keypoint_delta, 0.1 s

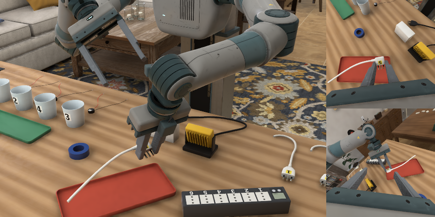R -104 335 825, 52 61 -60, -84 50 -21, 100. L -45 509 721, -23 91 36, 85 0 53, 31. Camera 605, -1 48 88, 100 1 0

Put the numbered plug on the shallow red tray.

R500500500 L499510501473500484526500517
